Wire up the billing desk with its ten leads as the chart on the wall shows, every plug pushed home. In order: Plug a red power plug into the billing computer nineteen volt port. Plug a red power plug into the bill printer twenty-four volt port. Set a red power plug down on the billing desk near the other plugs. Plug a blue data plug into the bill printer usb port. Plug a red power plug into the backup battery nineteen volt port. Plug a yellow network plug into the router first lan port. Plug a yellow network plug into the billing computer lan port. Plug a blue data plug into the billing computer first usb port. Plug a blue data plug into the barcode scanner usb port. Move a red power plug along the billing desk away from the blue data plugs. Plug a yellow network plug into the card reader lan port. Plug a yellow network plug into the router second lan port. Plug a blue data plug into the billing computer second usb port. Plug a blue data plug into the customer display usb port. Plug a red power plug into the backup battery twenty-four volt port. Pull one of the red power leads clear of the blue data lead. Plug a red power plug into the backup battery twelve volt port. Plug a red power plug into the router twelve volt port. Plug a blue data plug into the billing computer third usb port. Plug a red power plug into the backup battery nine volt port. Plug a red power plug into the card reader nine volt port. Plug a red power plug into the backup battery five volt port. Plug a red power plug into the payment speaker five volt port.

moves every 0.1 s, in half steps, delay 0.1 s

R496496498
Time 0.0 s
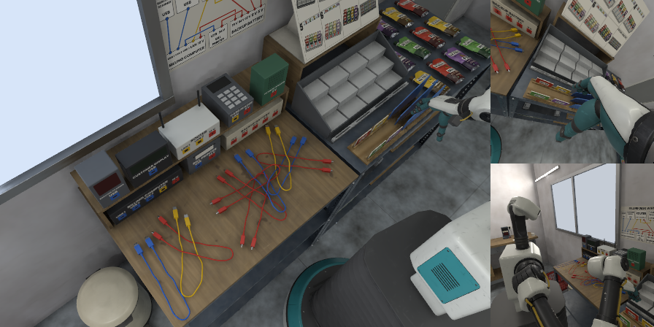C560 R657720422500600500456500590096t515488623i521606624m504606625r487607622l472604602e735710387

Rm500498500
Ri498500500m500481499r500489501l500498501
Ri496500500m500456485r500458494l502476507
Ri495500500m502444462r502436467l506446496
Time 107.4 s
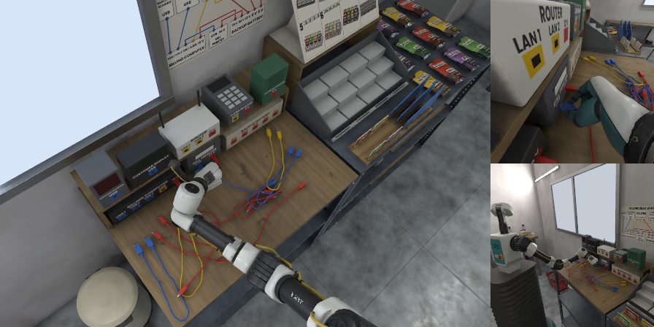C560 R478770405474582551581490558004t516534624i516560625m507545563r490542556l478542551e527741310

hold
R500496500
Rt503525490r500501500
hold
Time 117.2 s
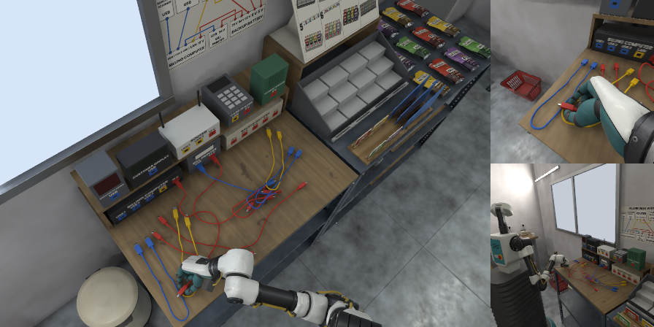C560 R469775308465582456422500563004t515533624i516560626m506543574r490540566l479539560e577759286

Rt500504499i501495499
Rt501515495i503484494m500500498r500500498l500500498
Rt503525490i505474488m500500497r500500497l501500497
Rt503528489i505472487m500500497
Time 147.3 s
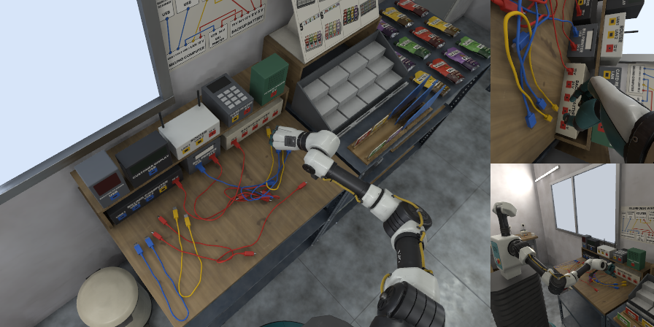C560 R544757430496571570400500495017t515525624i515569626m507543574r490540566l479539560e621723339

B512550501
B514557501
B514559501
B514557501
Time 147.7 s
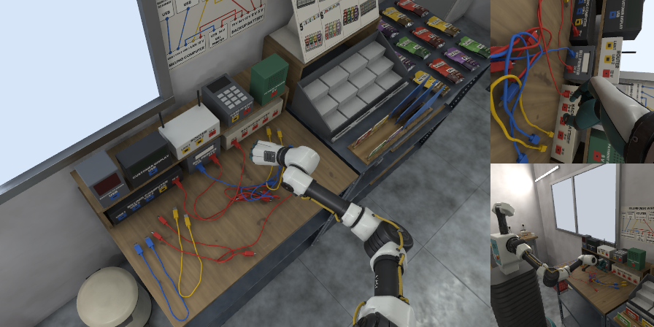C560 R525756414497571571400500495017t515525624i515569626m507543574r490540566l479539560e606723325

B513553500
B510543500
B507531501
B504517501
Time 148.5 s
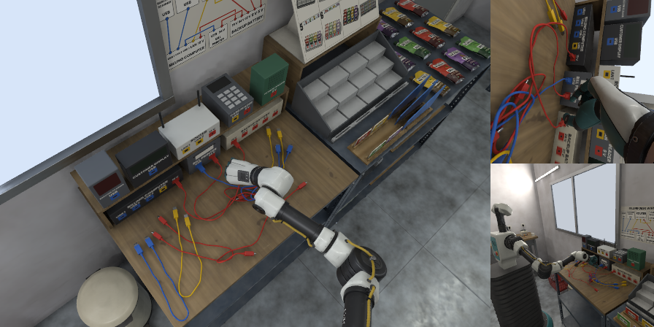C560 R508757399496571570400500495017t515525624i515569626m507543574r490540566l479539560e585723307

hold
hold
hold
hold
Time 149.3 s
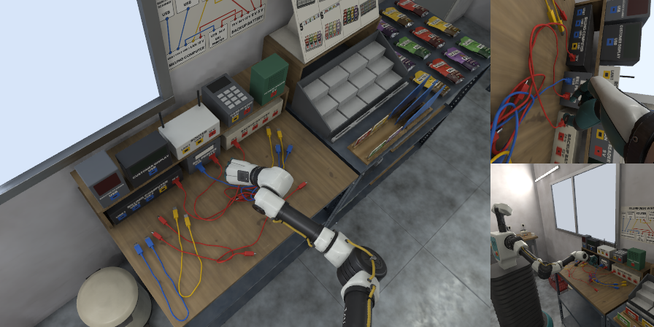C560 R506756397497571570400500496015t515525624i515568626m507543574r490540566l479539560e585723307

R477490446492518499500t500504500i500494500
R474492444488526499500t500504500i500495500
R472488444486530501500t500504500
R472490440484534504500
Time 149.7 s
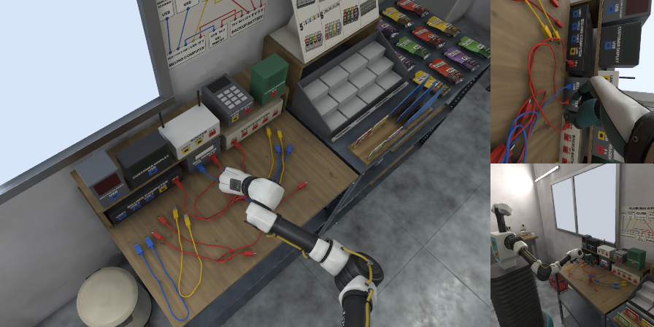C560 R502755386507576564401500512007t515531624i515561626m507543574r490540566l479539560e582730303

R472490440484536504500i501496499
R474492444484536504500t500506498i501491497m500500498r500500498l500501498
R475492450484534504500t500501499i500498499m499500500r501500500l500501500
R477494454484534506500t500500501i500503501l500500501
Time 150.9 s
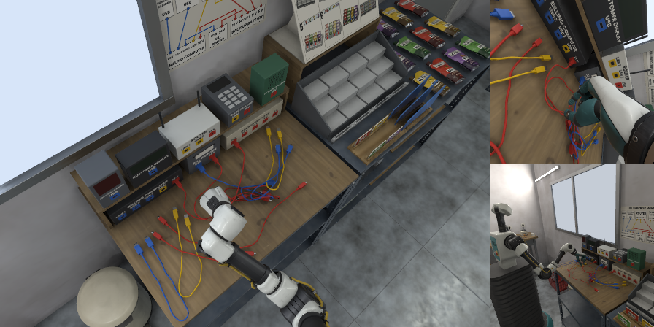C560 R493759364526593525431500573004t515533624i516560626m507543574r490540566l478539560e550750289

R499526494496512502500
R500522496
R500514496
R500508498
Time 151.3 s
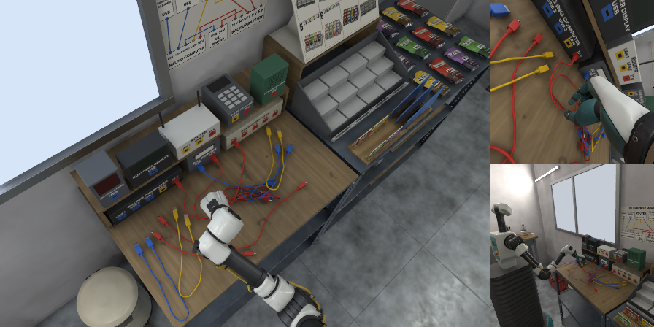C560 R493764364527594522435501576004t515533624i516560626m507543574r490540566l478539560e549751287

hold
hold
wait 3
R500504498
R500512498502500502500
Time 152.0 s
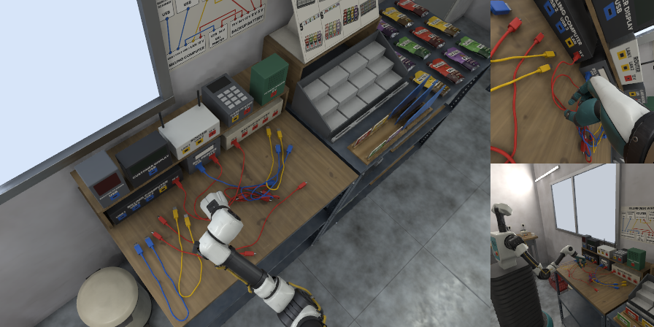C560 R492765364526594522435501576004t515533624i516560626m507543574r490540566l478539560e549752287

R498518498
R498516498
R498512500
R500508500
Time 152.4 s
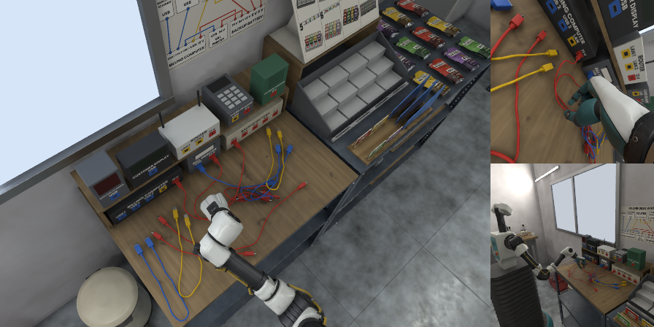C560 R492769364526594522435500576004t515533624i516560626m507543574r490540566l478539560e550753285

R500504498
hold
hold
hold
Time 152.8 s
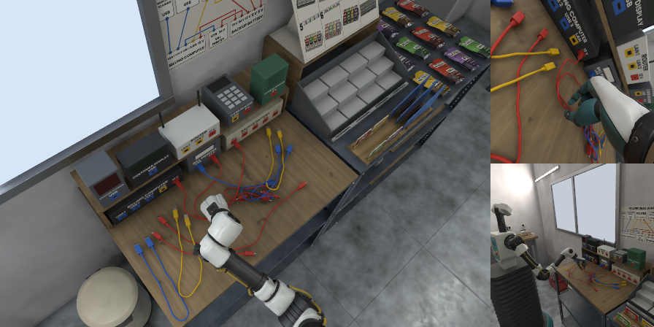C560 R492771364526594523435500576004t515533624i516560626m507543574r490540566l478539560e550753285

hold
R500502498
R502508498
R502512498
R502512498
R502512498
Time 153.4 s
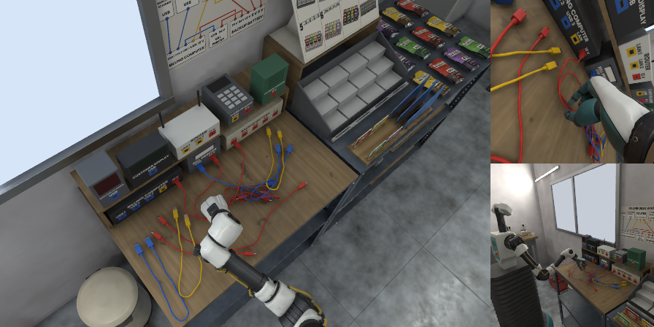C560 R492773364526594523435499576004t515533624i516560626m507543574r490540566l478539560e551753284

R502508498
R502504498
R502500498
hold
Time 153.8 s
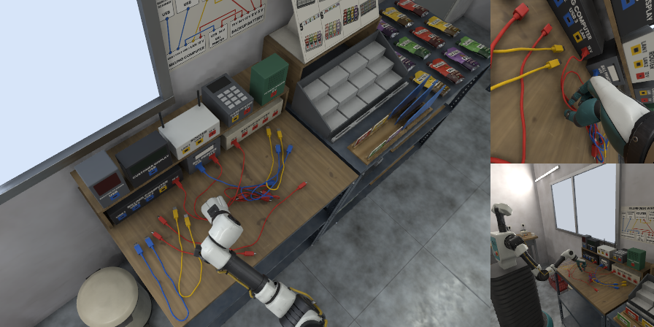C560 R492775364526594522435500576004t515533624i516560626m507543574r490540566l478539560e551754283

hold
R500496498
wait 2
Rt500506500i501495500
hold
Ri501494500
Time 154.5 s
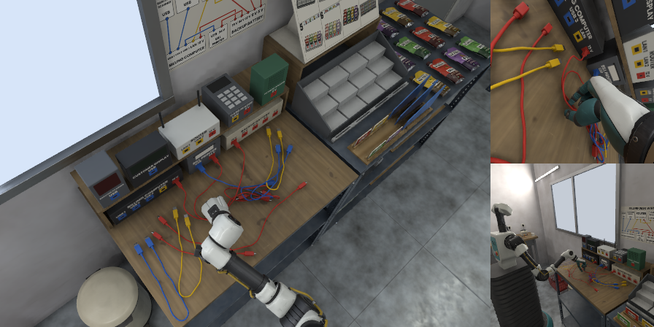C560 R493775364526594523435500576000t515537625i516557626m507543574r490540566l478539560e551754283

Rt500505500i500494500
Rt500505500i501494499
Rt500506500i501494499
Rt500508499i501493498
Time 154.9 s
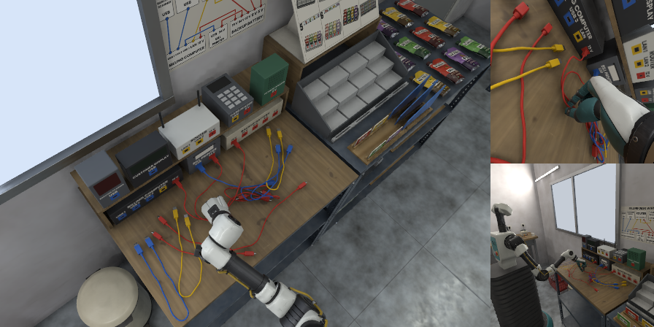C560 R493775364526594523435500576000t515539626i517555626m507543574r490540566l478539560e551754283

Rt500505499i500495499
Rt500509497i501490497m500500499r500500499l501500499
Rt501514495i502485495m500500497r500500497l501500497
Rt502521492i504480492
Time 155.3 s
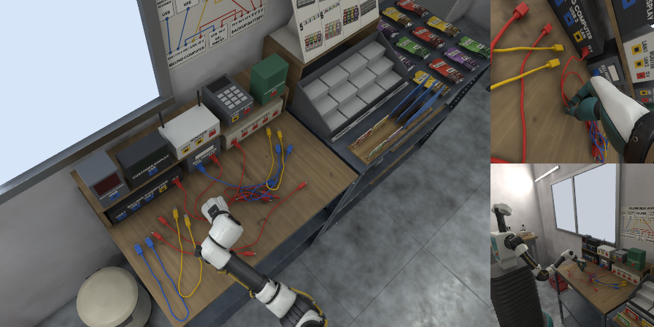C560 R492775364526594523435500576000t515540626i516553626m507543574r490540565l479539559e551754283

Ri504480492m500500497r500500497
Rm500500497r500500497l500500498
Rt501520492m500500497l500500498
Rm500500497r500500497l500500498
Rm500500497r500500497l501501498
Rm500500497l501501498
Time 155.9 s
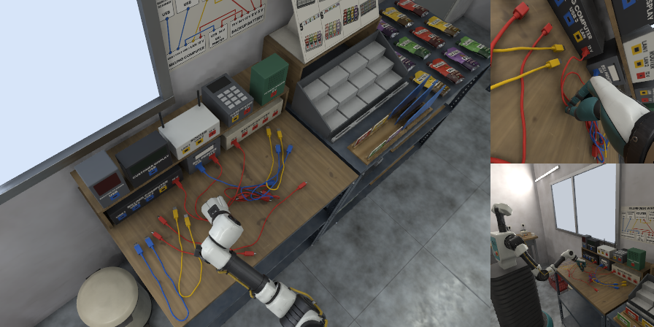C560 R492775364526594523435500576000t516541625i517551626m507544568r490540560l479540555e551754283

Rm500500497r500501498l500501498
Rm500500497r500501498l500500498
R498494496m500501498l500501498
R493490493m500501498r500501499
R486486485m500501499l500501499
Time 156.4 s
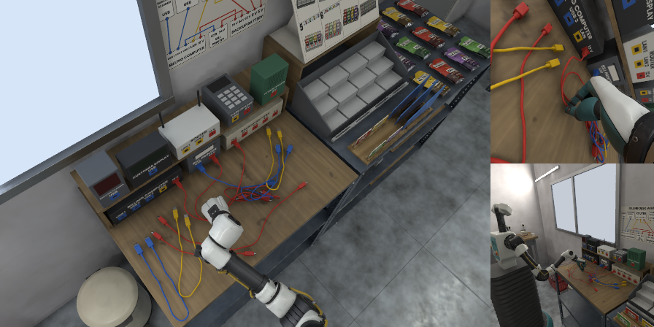C560 R492775364526594523435500576000t516541625i517551626m507544564r490541557l479541552e550754283

R480484480r499502499
R476486476
R473490473
R475492472
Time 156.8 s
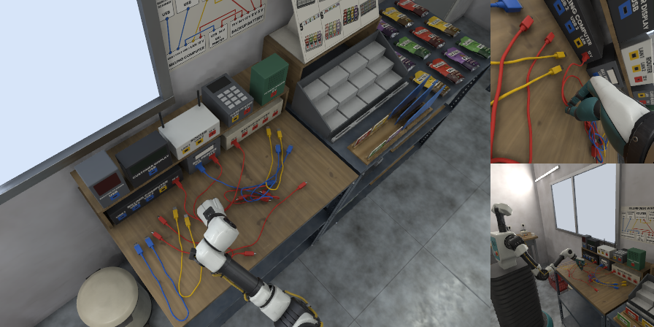C560 R489773361526594523435499576000t516541625i517551626m507545563r490542556l478542551e546755281

R477494474
R482496480
R486496483
R491496489
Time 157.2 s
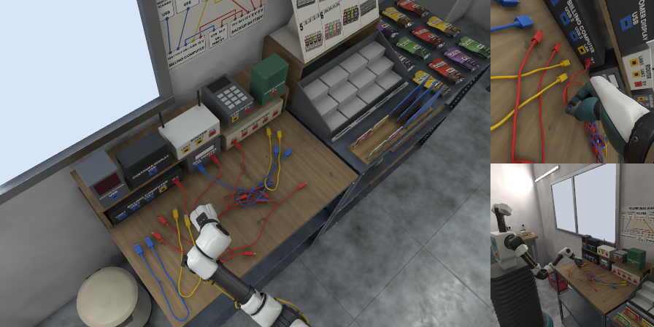C560 R484772356526594523435499576000t516541625i517551626m507545563r490543556l478542551e540756276

R493496491
hold
hold
hold
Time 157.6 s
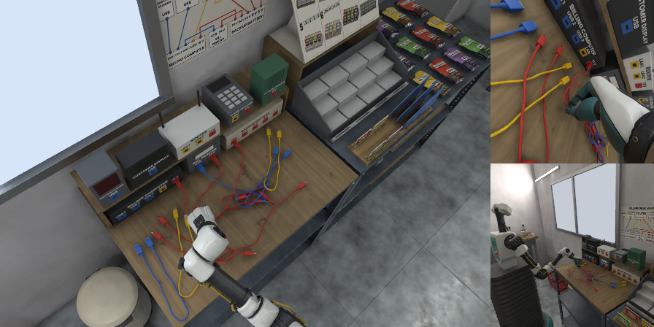C560 R483772355526594523435500576000t516541625i517551626m507545563r490543556l478542551e539757275

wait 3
R510502501
R521506506
R527508509
R523504508
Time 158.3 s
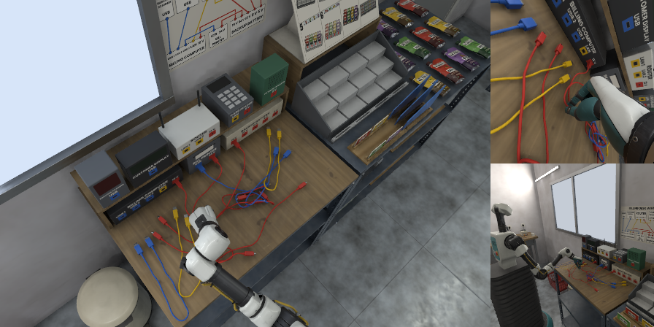C560 R485774356526594523435500576000t516541625i517551626m507545563r490543556l478542551e543757277

R515500505
hold
hold
hold
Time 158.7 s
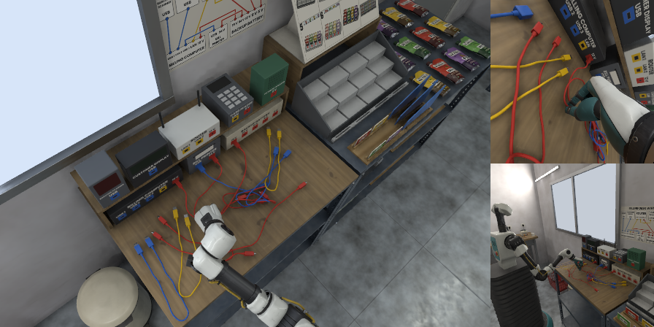C560 R488774357526594523435499576000t516541625i517551626m507545563r490543556l478542551e546756278

Rt501518493i503484493m500500501l500500501
Rt500507496i501494497m500499505r500499502l501498502
Rt500495499i499509501m500499509r500498505l500499504
Rt499491499i498511500m500501507r500498509l500498505
Rt500490500i499511500m500500506l500499504
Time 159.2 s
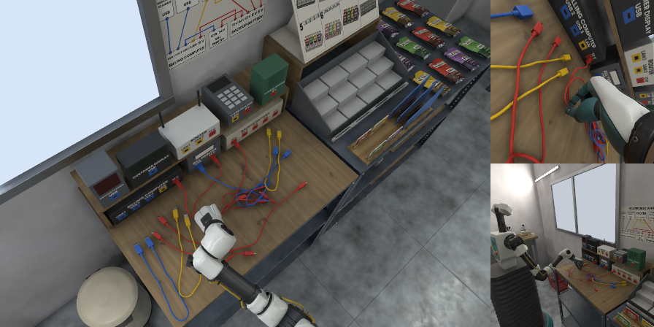C560 R488774357526594523435500576000t515539624i516555626m507544569r490541559l478540554e546756278

Rm500500502
Rt500497500i500502500m500500502r500500502l501500502
Rm500499501
R500492498t500501500i500499500l501500502
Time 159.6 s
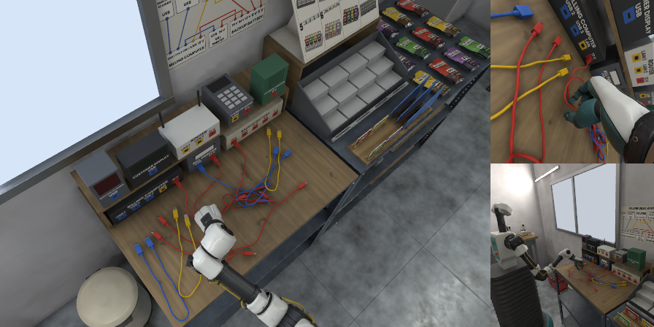C560 R488774357526594523435500576008t515531624i515563626m507544573r490540566l478539558e546756278

R500482498
R500466498
R500450498l500500501
R500442498
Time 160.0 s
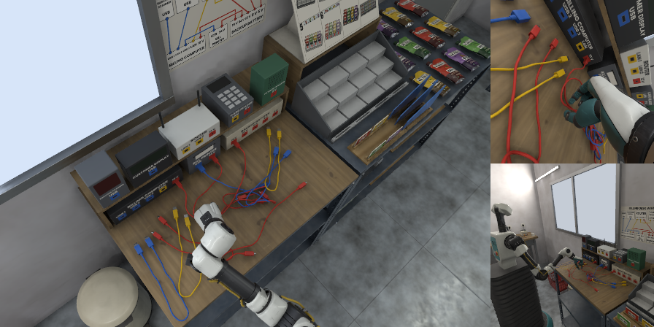C560 R488770357526594523435500576007t515531624i516563626m507543574r490540566l479539559e545756278

R500446498
R502456496
R502468496
R500480498
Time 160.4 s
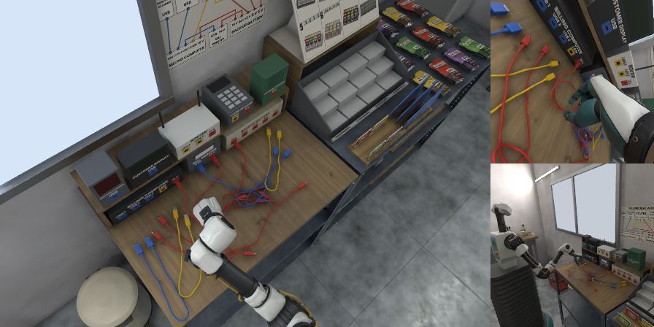C560 R488760357526594523435499576007t515531624i516563626m507543574r490540566l478539560e543754282

R500490498
hold
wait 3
R488494499502494498500t500495500i500505500
R476490498504486496500
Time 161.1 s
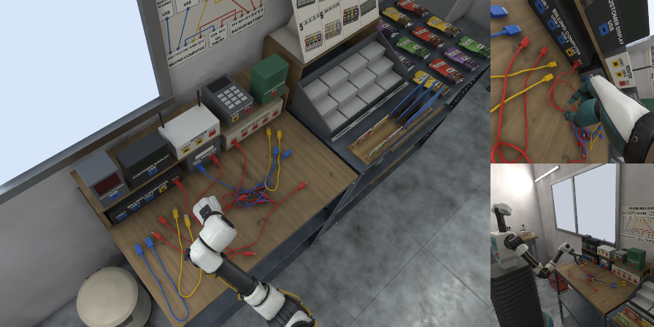C560 R488759357526594523435500576007t515531624i516563626m507543574r490540566l478539560e542753283

R472490499506478495500
R474492497507474493500
R476492496509468493500t500499500
R474490497509466493500
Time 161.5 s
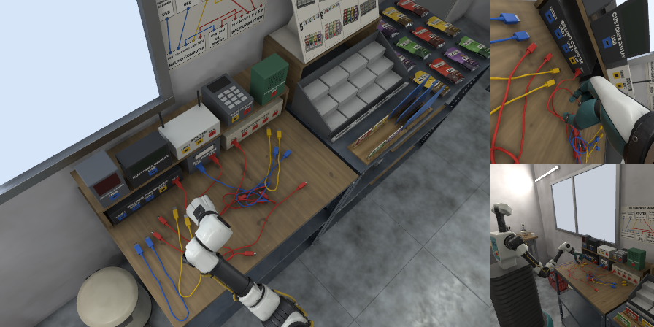C560 R482758358526592531424500565014t515527624i516567626m507543574r490540566l478539560e538753282

R474490497511464493500
R474492497512464495500i499500500
R476494496512464495500
R478494498512466495500
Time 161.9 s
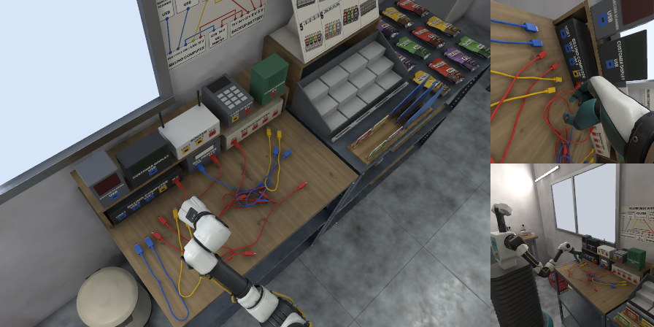C560 R476757358521588543410500544014t515526624i515567626m507543574r490540566l478539560e538753281

R480494498512464495500
R481496496512464497500
R483500496512464499500
R486502497512464499500
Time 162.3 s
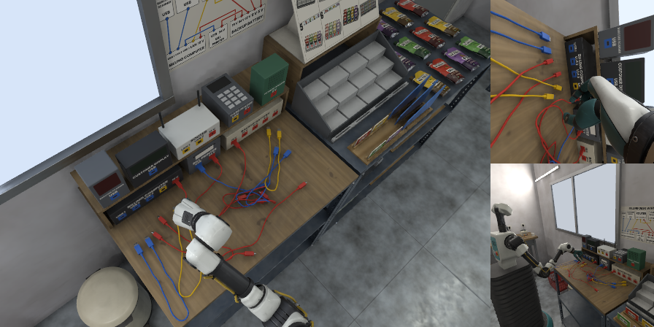C560 R472756358513584553403500523014t515526624i515567626m507543574r490540566l478539560e540753282

R490502497514464499500
R492502497514464501500
R494508497512466501500
R494508499512466501500
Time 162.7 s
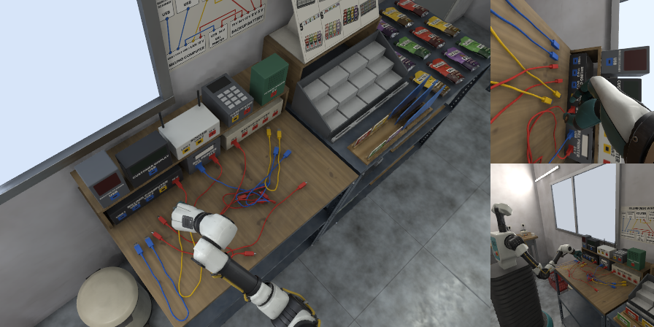C560 R469758358499578562400500498014t515526624i515567626m507543574r490540566l478539560e546753284

R498512496510468501500
R500512496508472503500
R500516498508476503500
R500520498506480503500
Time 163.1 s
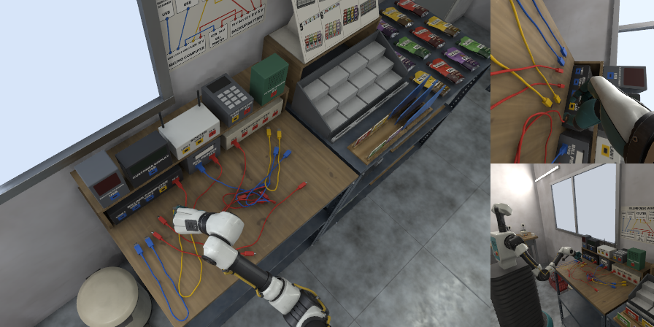C560 R468761358482573566404500474014t515526624i515567626m507543574r490540566l478539560e556752287

R500522498504488502500
R500520498
R498514498
R500508496
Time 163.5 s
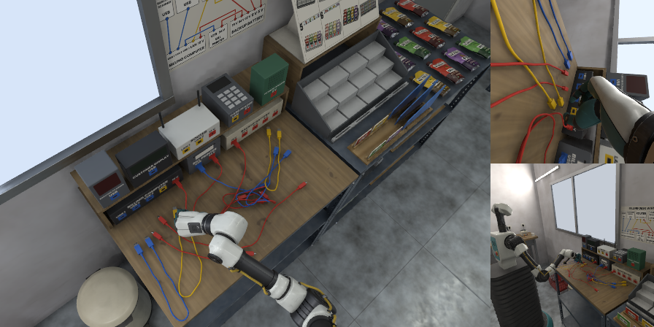C560 R467765359476571567406500467014t515526624i515567626m507543574r490540566l478539560e558752286

hold
R502498498
hold
hold
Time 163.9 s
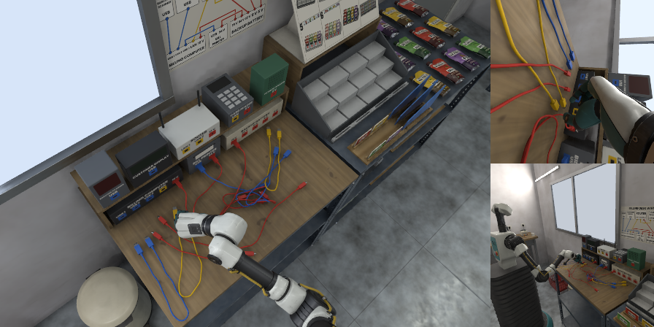C560 R467766359476571567406500467014t515526624i515567626m507543574r490540566l478539560e558752286

hold
R500506496
R500518496
R500526498500502500500
R500526498
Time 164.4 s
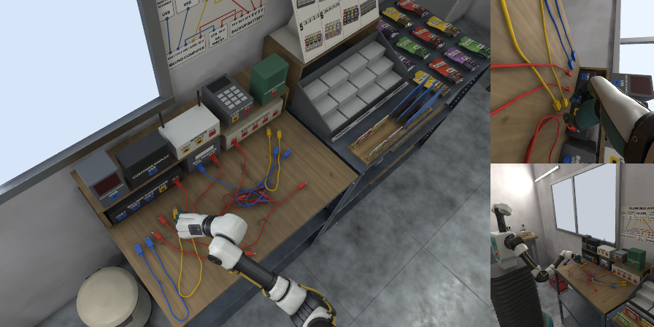C560 R467768358476571567406500467014t515526624i515567626m507543574r490540566l478539560e558752285

R500524498
R502520496
R502516498
R500510498
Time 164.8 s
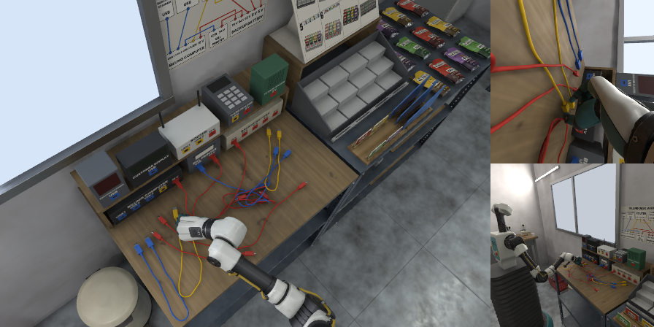C560 R468774359477571567405500468014t515526624i515567626m507543574r490540566l478539560e558754283

R500504498
hold
R500500498
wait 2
Rt501505500i500494500
hold
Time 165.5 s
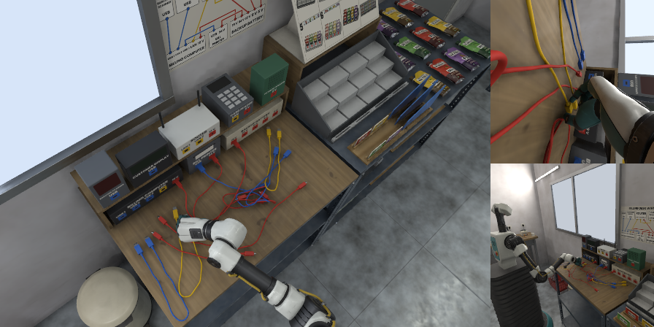C560 R468776358477571567405500468014t514526624i515567626m507543574r490540566l478539560e558754283

Ri501494500
Rt501504500i501493500
Rt500503500
Rt500504500i501493499
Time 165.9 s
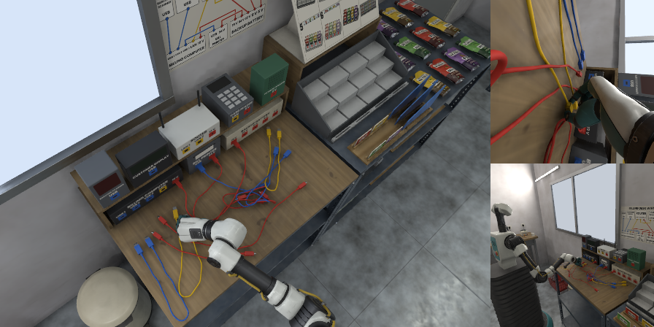C560 R468776358477571567405500468007t515531624i515562626m507543574r490540566l478539560e558754283

Rt500501500i501496499
Rt501510497i502487495m500500499r500500499l500500499
Rt502520493i504478491m500500497r500500497l501500497
Rt503526489i505472487
